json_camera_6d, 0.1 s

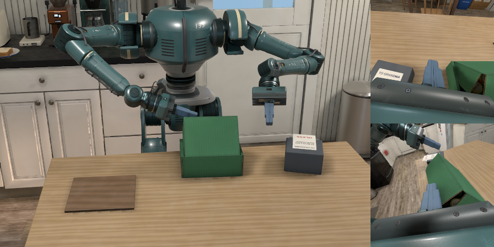R 27 -28 1609, 95 30 7, -7 41 -91, 0. L 271 -8 1553, -8 86 -50, -99 0 17, 0. Base. Camera 1655, -1 -91 -41
{"right": {"position": [0.027, -0.028, 1.609], "rotation": [0.301, -0.859, -0.414, -0.066, 0.414, -0.908], "gripper": 0.000}, "left": {"position": [0.271, -0.008, 1.553], "rotation": [-0.146, -0.506, -0.850, -0.986, 0.003, 0.167], "gripper": 0.000}, "base": [0.000, 0.000, 0.000]}

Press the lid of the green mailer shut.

{"right": {"position": [0.027, -0.027, 1.608], "rotation": [0.303, -0.858, -0.415, -0.068, 0.414, -0.908], "gripper": 0.000}, "left": {"position": [0.217, -0.005, 1.533], "rotation": [-0.211, -0.388, -0.897, -0.969, -0.036, 0.243], "gripper": 0.000}, "base": [0.000, 0.000, 0.000]}
